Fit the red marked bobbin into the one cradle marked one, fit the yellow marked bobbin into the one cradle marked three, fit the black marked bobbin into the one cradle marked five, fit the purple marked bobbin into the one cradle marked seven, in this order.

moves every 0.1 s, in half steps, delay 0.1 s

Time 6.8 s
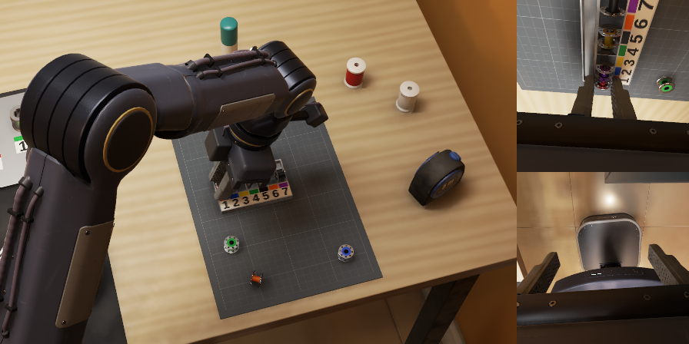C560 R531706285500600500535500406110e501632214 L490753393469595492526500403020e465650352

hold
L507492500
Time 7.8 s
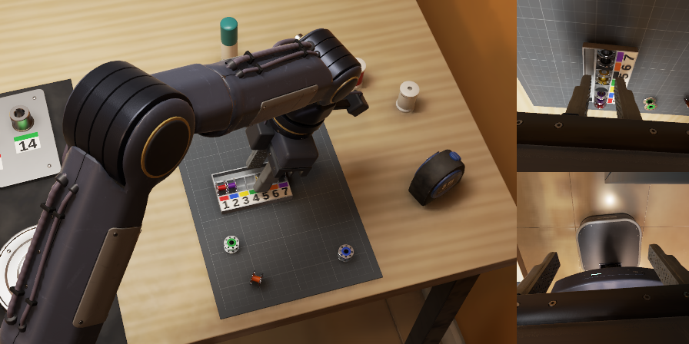C560 R531706285500600500535500406110e501632214 L503752397468594491526500403028e474656355

hold
hold
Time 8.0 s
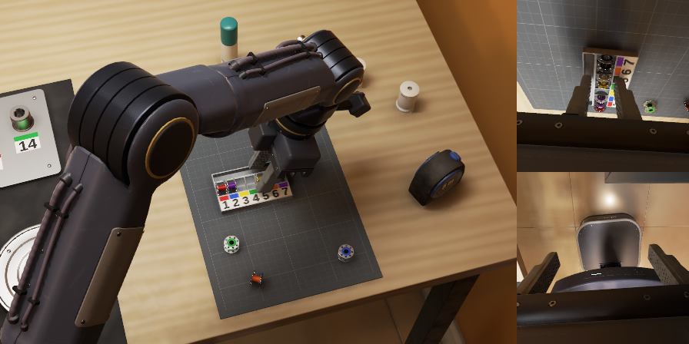C560 R531706285500600500535500406110e501632214 L503752397469595492526500403028e474656355

hold
L499498498500500500497
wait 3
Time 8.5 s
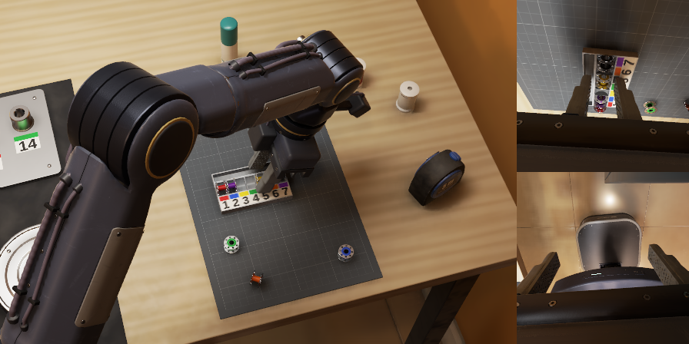C560 R531706285500600500535500406110e501632214 L503752397469595491526500403028e474656355

hold
L498498497500500500497
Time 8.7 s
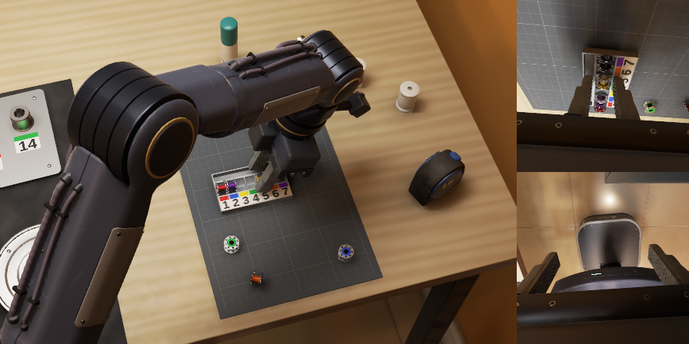C560 R531706285500600500535500406110e501632214 L503752397469595491526500403025e474656355

hold
L499498498500500500497
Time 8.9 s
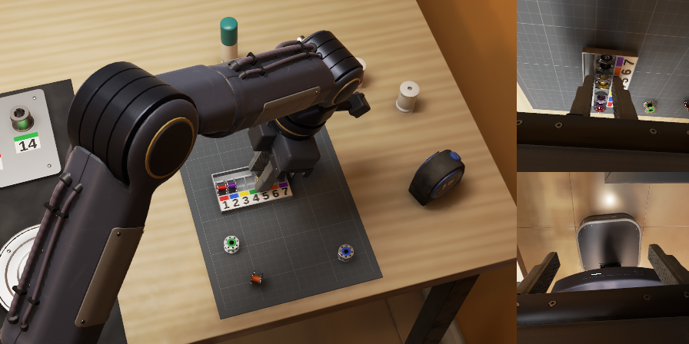C560 R531706285500600500535500406110e501632214 L503752397468594491526500403022e474656355

hold
L500498497500500500497
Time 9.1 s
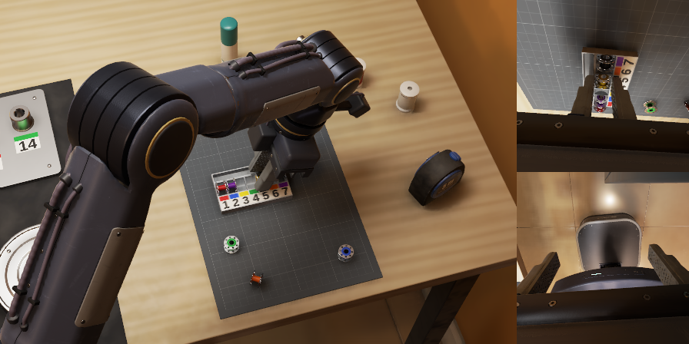C560 R531706285500600500535500406110e501632214 L503752397468594491526500403020e474656355

hold
hold
L499492498
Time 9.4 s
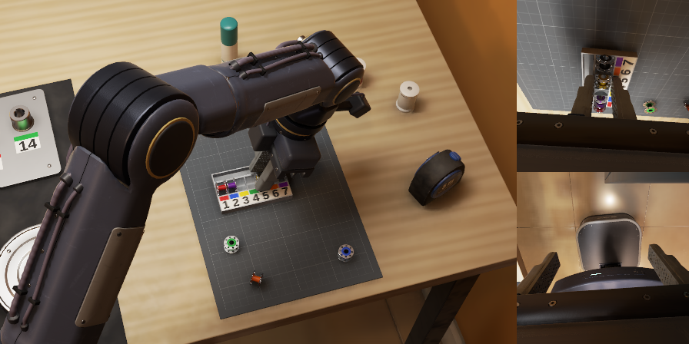C560 R531706285500600500535500406110e501632214 L503752397468594491526500403020e474657355

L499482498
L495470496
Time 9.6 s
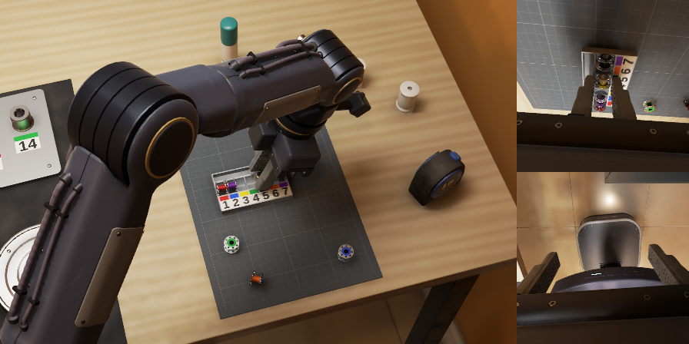C560 R531706285500600500535500406110e501632214 L503751397468594491526500403020e474656355

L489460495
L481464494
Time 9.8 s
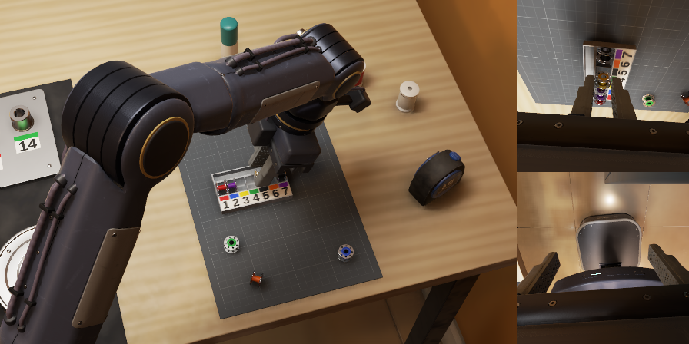C560 R531706285500600500535500406110e501632214 L503748397468594491526500403020e473655354

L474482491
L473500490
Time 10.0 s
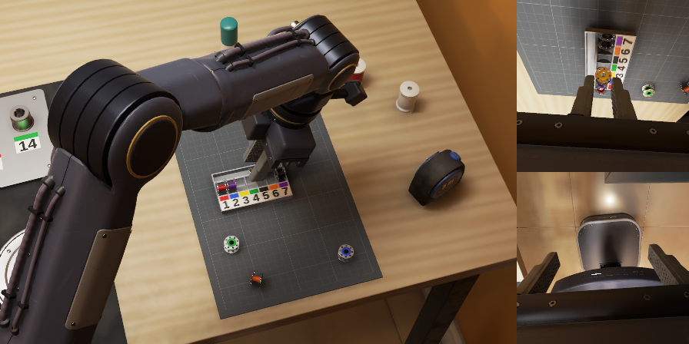C560 R531706285500600500535500406110e501632214 L501745396469595491526500403020e470653353

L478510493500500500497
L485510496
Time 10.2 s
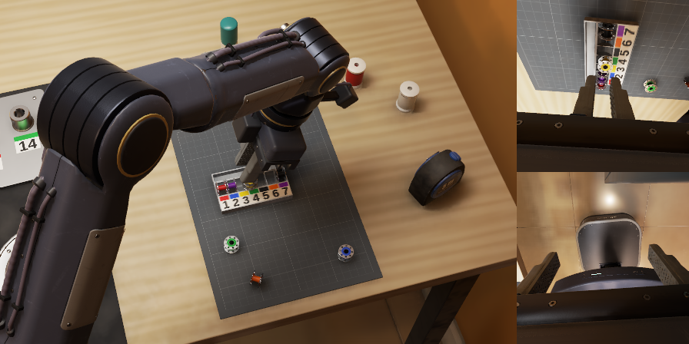C560 R531706285500600500535500406110e501632214 L498745395469595491526500403017e468651352

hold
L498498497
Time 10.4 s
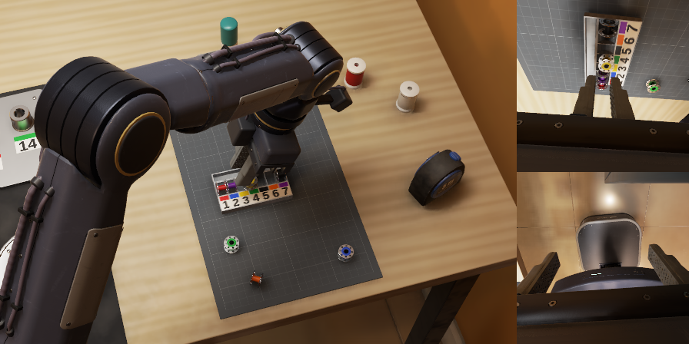C560 R531706285500600500535500406110e501632214 L497747395468594491526500403014e468651352

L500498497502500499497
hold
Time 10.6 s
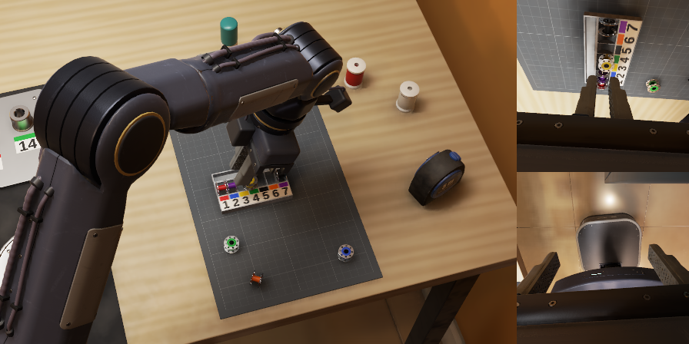C560 R531706285500600500535500406110e501632214 L497747395469595491526500403011e468651352

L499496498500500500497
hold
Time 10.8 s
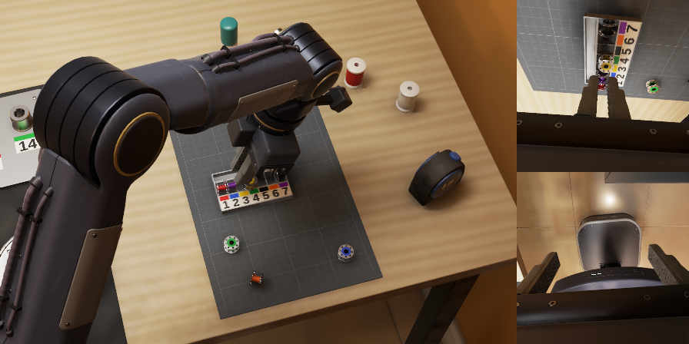C560 R531706285500600500535500406110e501632214 L497747395469595491526500403006e468651352

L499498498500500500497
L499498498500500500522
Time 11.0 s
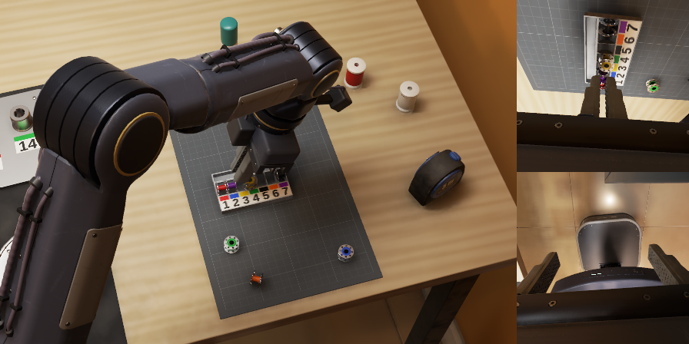C560 R531706285500600500535500406110e501632214 L497746395469595491526500403000e468651352

hold
hold
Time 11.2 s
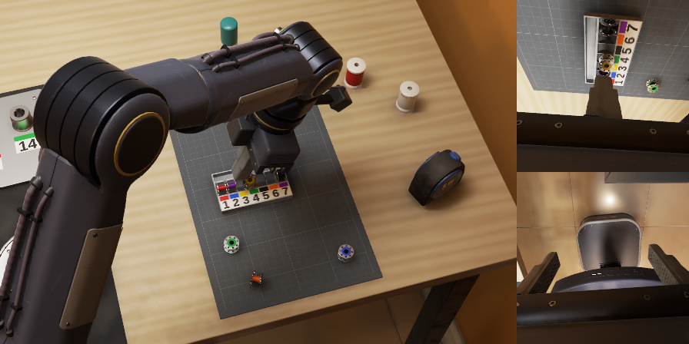C560 R531706285500600500535500406110e501632214 L497746395469595491526500403003e468651352

hold
hold
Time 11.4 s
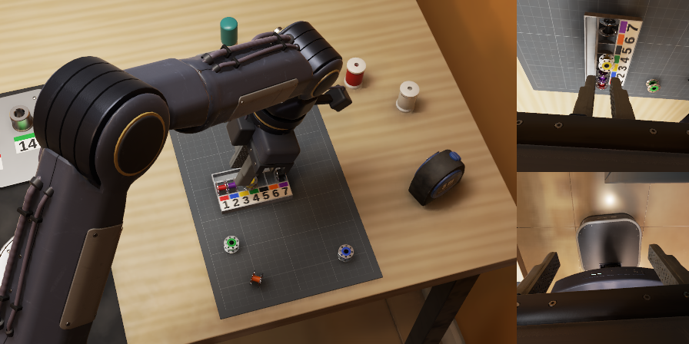C560 R531706285500600500535500406110e501632214 L497746395469595491526500403029e468651352

hold
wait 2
L500496497505500487500
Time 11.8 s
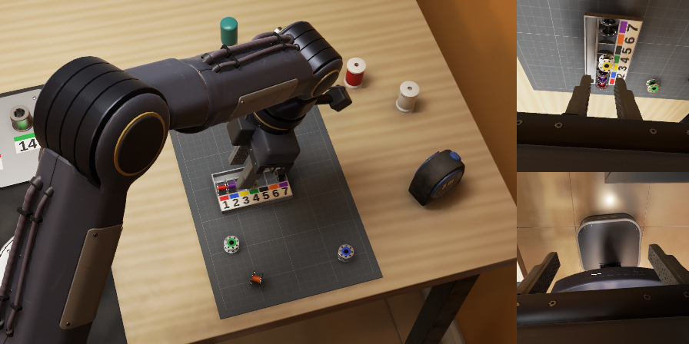C560 R531706285500600500535500406110e501632214 L497746395469595491526500403028e468651352

L502496496509500471500
L502496496510500459500
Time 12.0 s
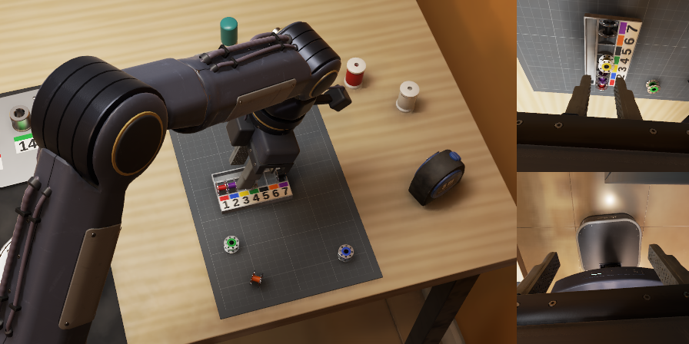C560 R531706285500600500535500406110e501632214 L497746395475597494526500403028e463648351

L506498498511500450500
L506500498513500449500
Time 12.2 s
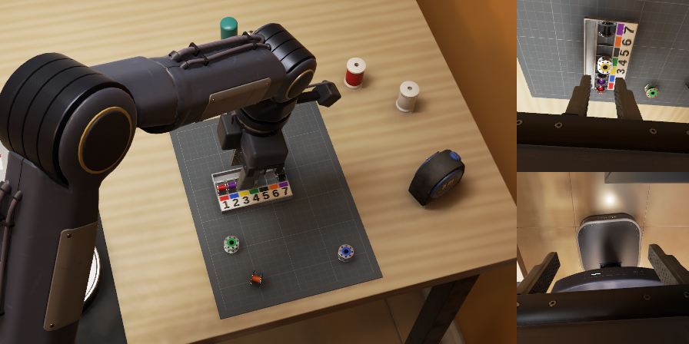C560 R531706285500600500535500406110e501632214 L497746395492600497526500403028e455644348

L508500497514500448500
L507500495513500446500
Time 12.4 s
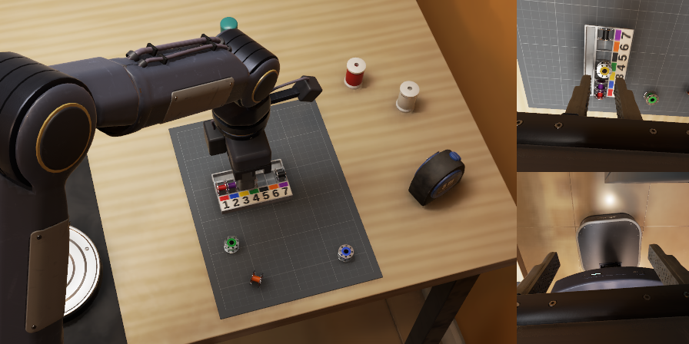C560 R531706285500600500535500406110e501632214 L498747395511599503526500403028e448641346

L505502497513500449500
L502502499513500456500
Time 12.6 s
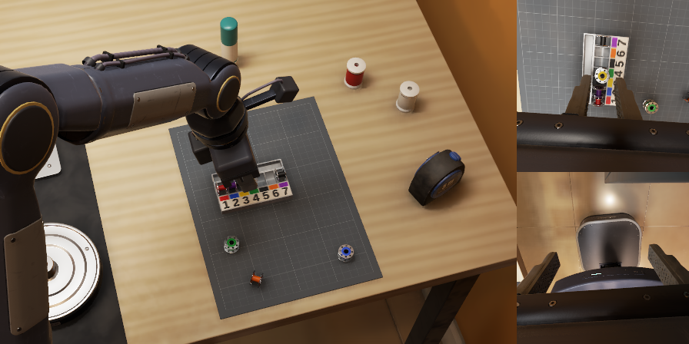C560 R531706285500600500535500406110e501632214 L499747395531595508526499403028e442640344

L497502500510500466500
L497500500505500477500
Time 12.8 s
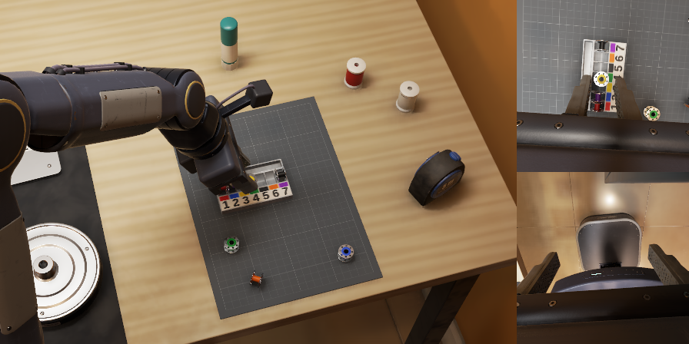C560 R531706285500600500535500406110e501632214 L499747395545589512526500403028e438640344

L499500498504500485500
hold
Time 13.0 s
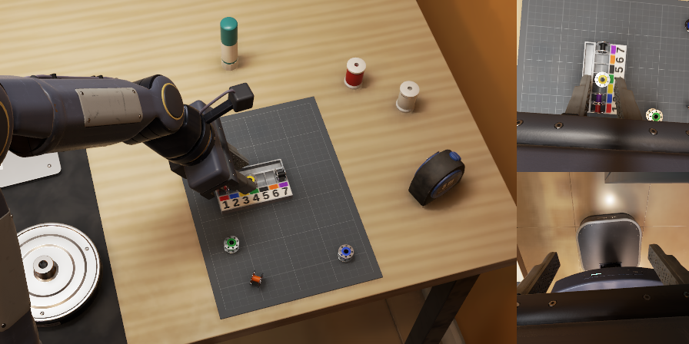C560 R531706285500600500535500406110e501632214 L499748395551585514526500403028e436641345

hold
hold
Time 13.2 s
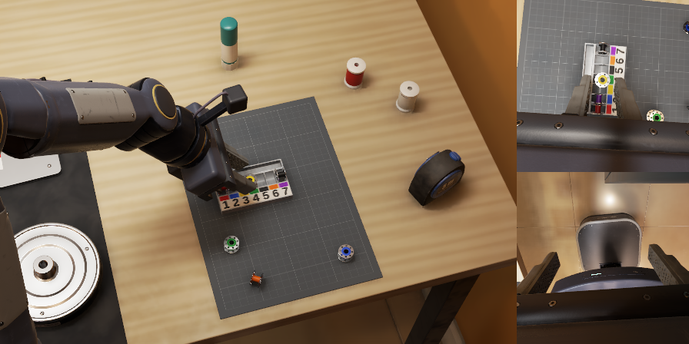C560 R531706285500600500535500406110e501632214 L499748395552584514526500403028e436641345

L499510498
L497520500
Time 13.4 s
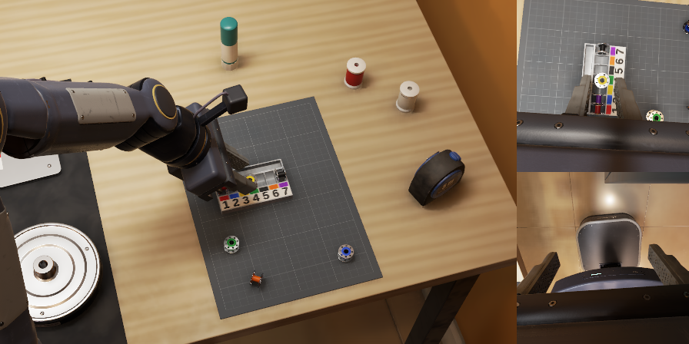C560 R531706285500600500535500406110e501632214 L499748395552584514526500403028e436641346

L499518498
L499510498
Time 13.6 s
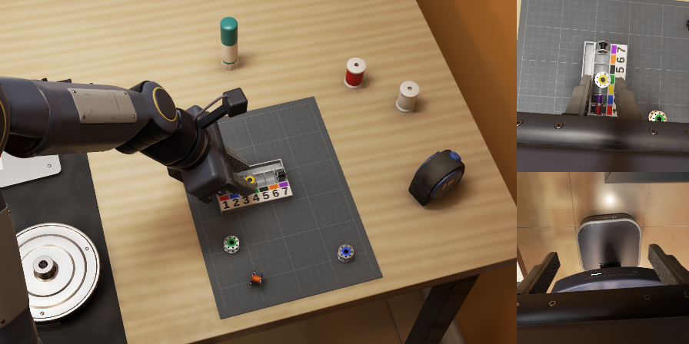C560 R531706285500600500535500406110e501632214 L499751395552584514526500403028e436642347

hold
hold
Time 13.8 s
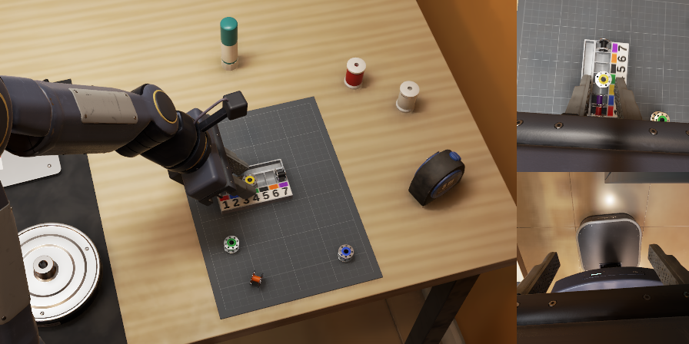C560 R531706285500600500535500406110e501632214 L499752395552584514526500403028e436643348

hold
L500498497502500499497
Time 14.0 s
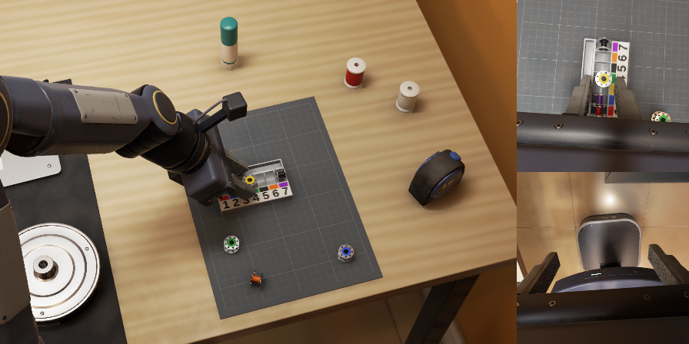C560 R531706285500600500535500406110e501632214 L499752395552584514526500403028e436643348

hold
hold
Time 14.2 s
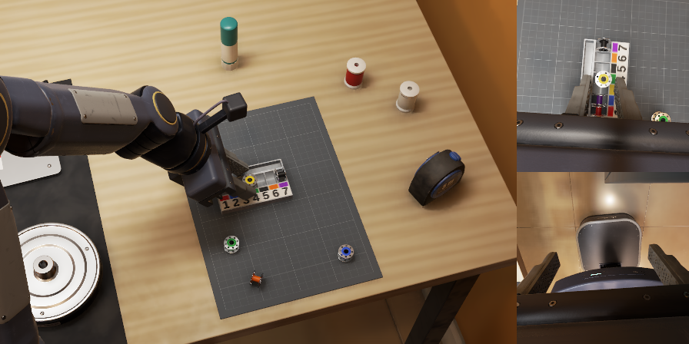C560 R531706285500600500535500406110e501632214 L499752395553584515526501403028e436643348

hold
hold
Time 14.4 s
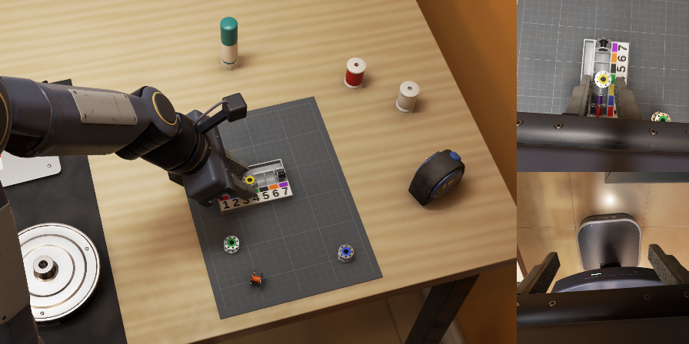C560 R531706285500600500535500406110e501632214 L499752395553584515526501403025e436643348

L499498498500500500497
hold
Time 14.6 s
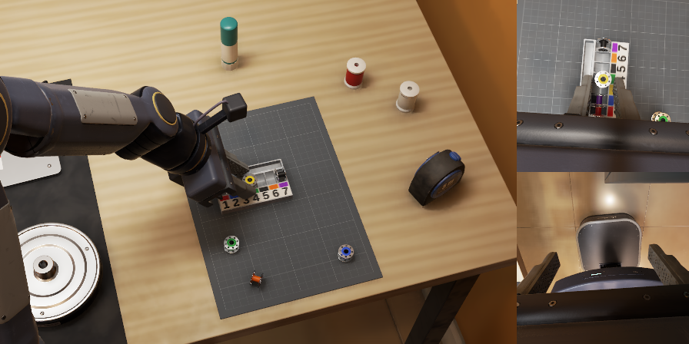C560 R531706285500600500535500406110e501632214 L499752395553584515526500403022e436643348

L499498498500500500497
hold
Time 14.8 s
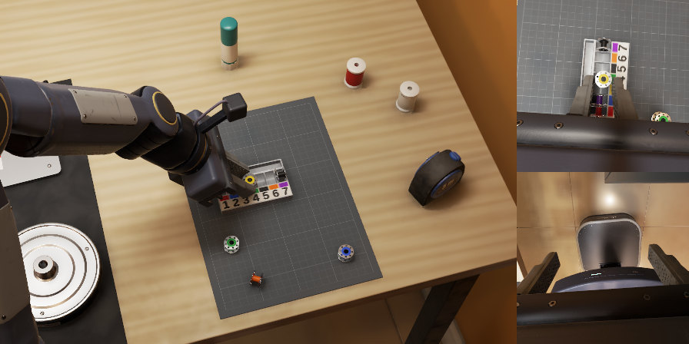C560 R531706285500600500535500406110e501632214 L499752395553584514526500403020e436643348

L499498498500500500497
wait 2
L498494497
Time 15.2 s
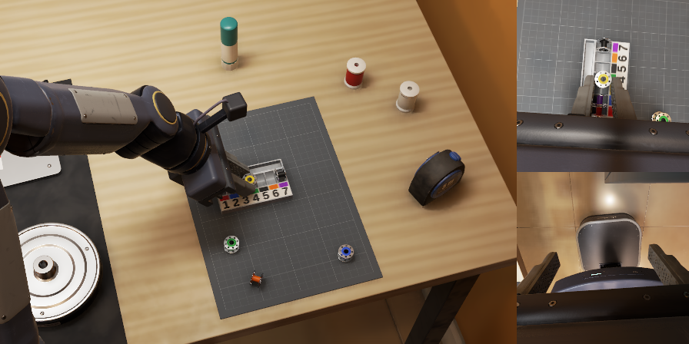C560 R531706285500600500535500406110e501632214 L499752395553584514526500403020e436643348

L498488497
L500480497
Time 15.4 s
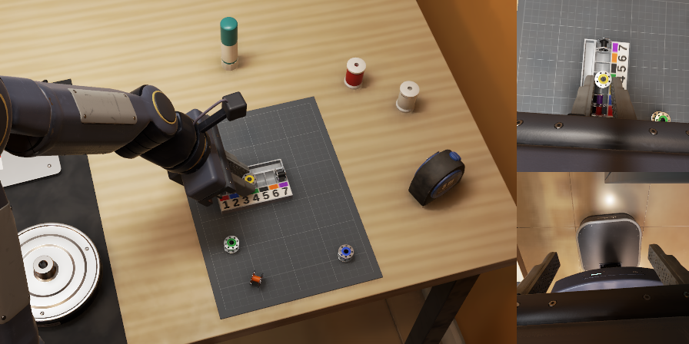C560 R531706285500600500535500406110e501632214 L499751395553584514526500403020e436642348

L499472498
L499476498497502507500
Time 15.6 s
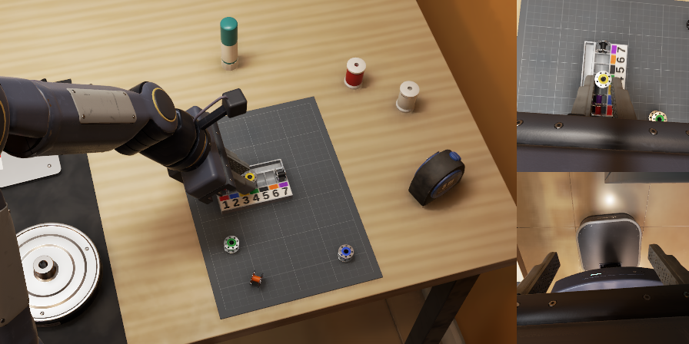C560 R531706285500600500535500406110e501632214 L499748395553584514526500403020e436641345

L500486497493502522500
L502494496489500540500
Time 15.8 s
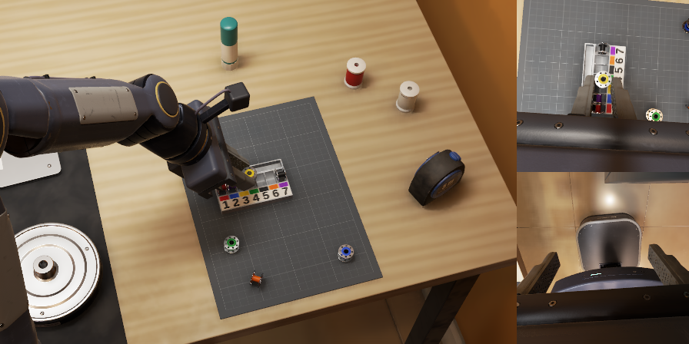C560 R531706285500600500535500406110e501632214 L499747395547588512525500403020e438640344

L500496497487500554500
L497494500485500562500
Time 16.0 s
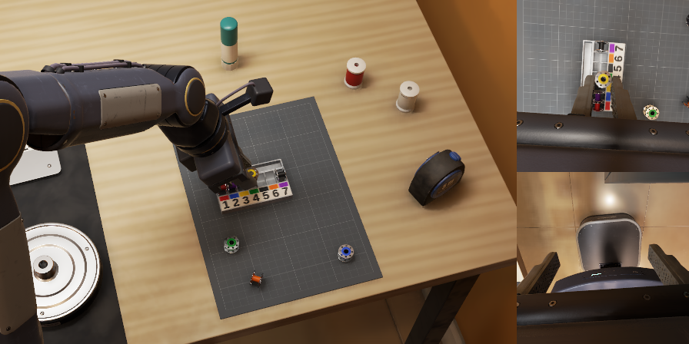C560 R531706285500600500535500406110e501632214 L500747395529596506525499403020e444640345

L494494502486498564500
L494494499485498565500
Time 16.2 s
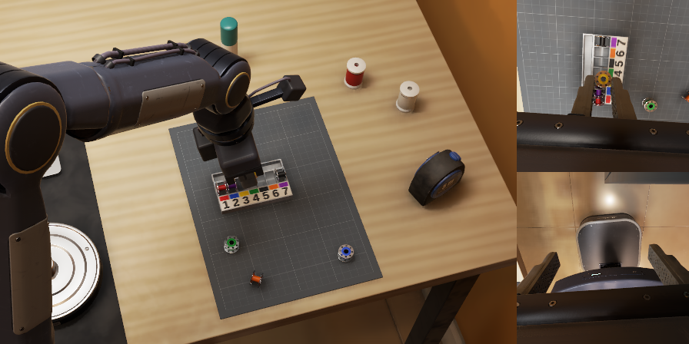C560 R531706285500600500535500406110e501632214 L499746395505600501525500403020e452643347

L496494498484500563500
L496496498485500565500
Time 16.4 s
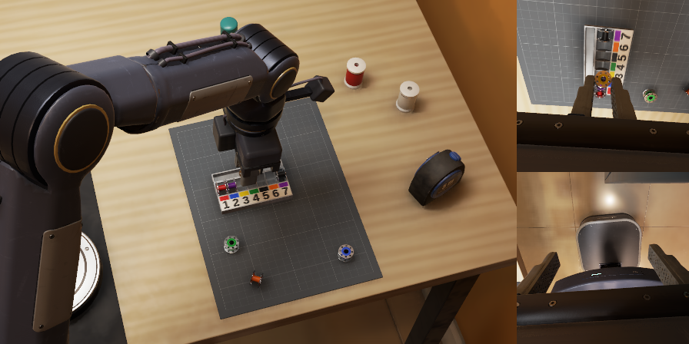C560 R531706285500600500535500406110e501632214 L499745396481598495526500403020e462647351

L496498498484500563500
L495498496484500563500
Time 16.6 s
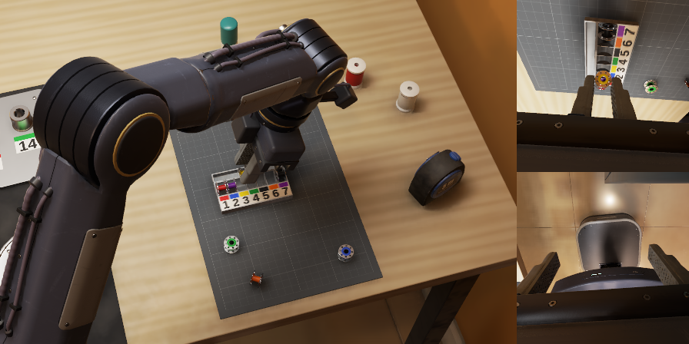C560 R531706285500600500535500406110e501632214 L498745396459590489526500403020e473655353

L495498496484500563500
L497500495485500558500
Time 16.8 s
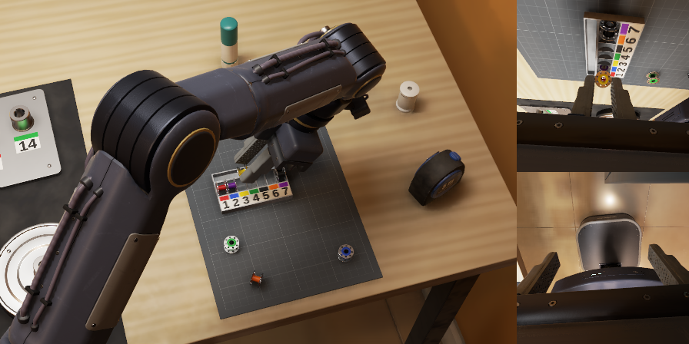C560 R531706285500600500535500406110e501632214 L498745396439578484526501403020e483664356

L495500496485500548500
L495502496489500533500
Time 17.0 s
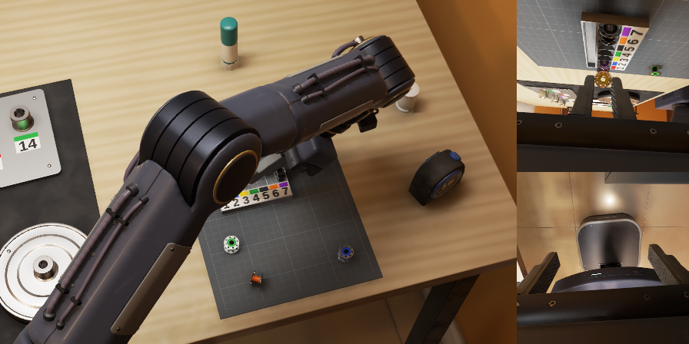C560 R531706285500600500535500406110e501632214 L498745396426564481526500403020e491674357

L495508496493500522500
L498508497496500512500
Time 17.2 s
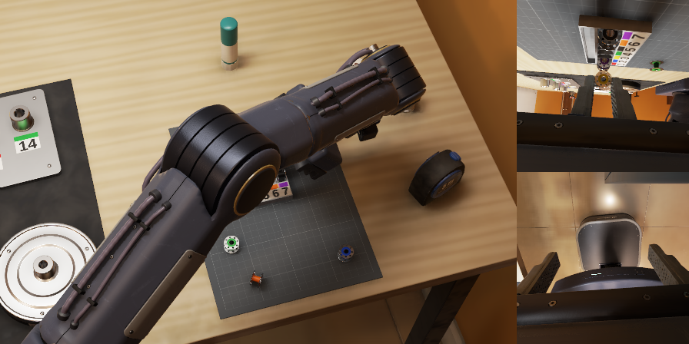C560 R531706285500600500535500406110e501632214 L498745396421558479526500403020e493677357

hold
hold
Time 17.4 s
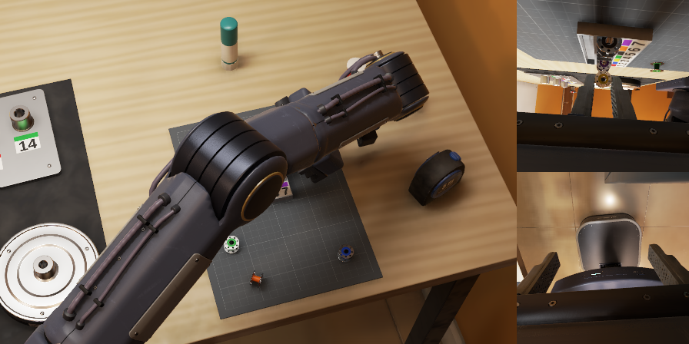C560 R531706285500600500535500406110e501632214 L498746396419555479526500403020e495681358

L498498497
hold
hold
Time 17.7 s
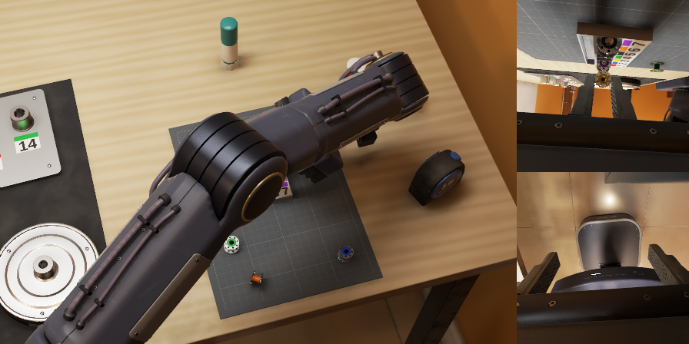C560 R531706285500600500535500406110e501632214 L498746395419555478526500403020e495680358

L499508498
L500518497500500497500
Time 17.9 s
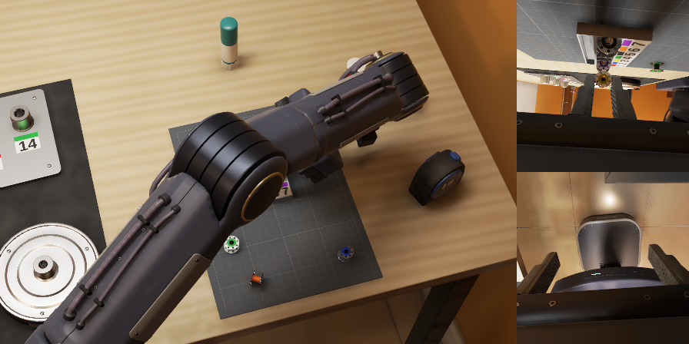C560 R531706285500600500535500406110e501632214 L498746395419555478526500403020e495680358

L500520497
L499516498
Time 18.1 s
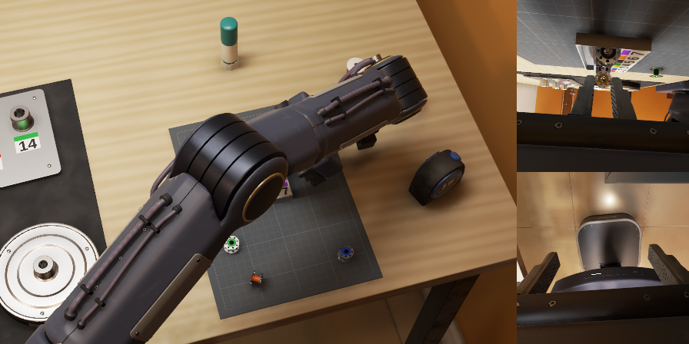C560 R531706285500600500535500406110e501632214 L498749395420556478526500403020e495682358

L499510498
L499506498
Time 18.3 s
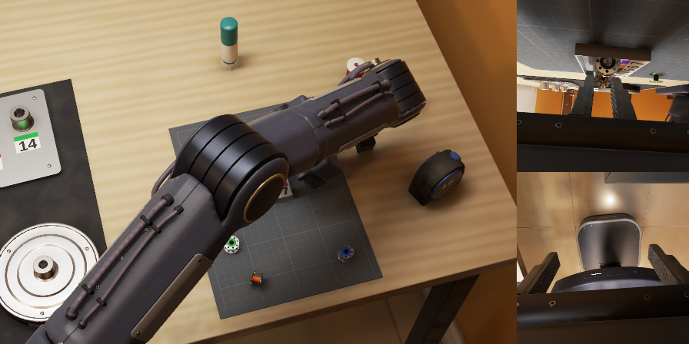C560 R531706285500600500535500406110e501632214 L498751396420556478526500403020e495683358

hold
hold
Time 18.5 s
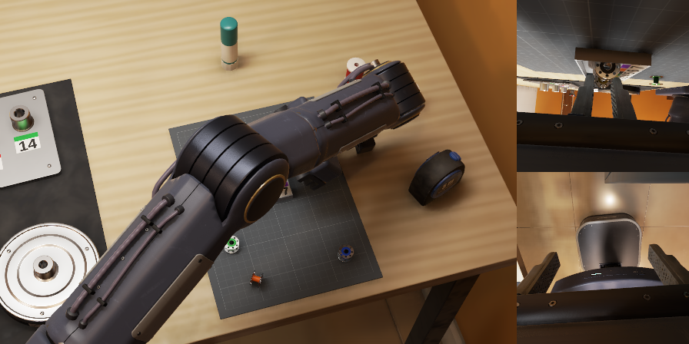C560 R531706285500600500535500406110e501632214 L498751396420556478526500403020e495683359

hold
L498498497502500499508
hold
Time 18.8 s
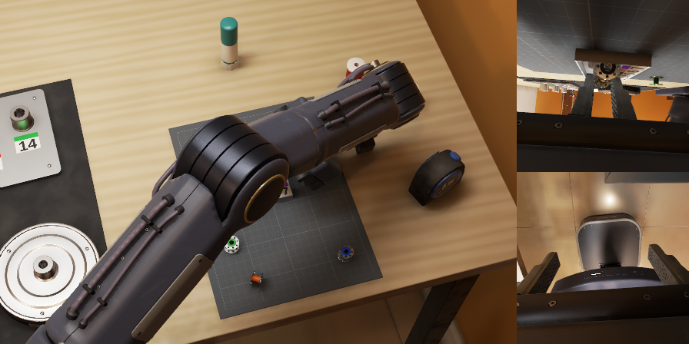C560 R531706285500600500535500406110e501632214 L498751396420556479526500403020e495683359

L500498497
hold
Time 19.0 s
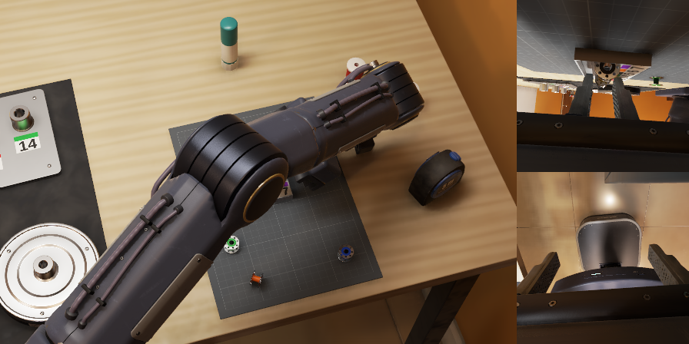C560 R531706285500600500535500406110e501632214 L498751395420556479526500403028e495682358

L499490498
L499478498
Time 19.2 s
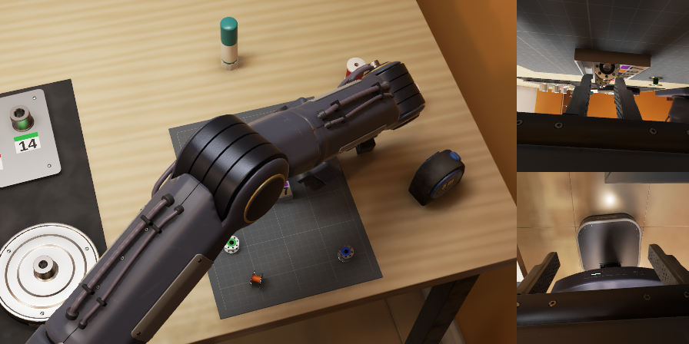C560 R531706285500600500535500406110e501632214 L498751395420556479526500403028e495683358

L502474499501500494500
L510480500504500485500
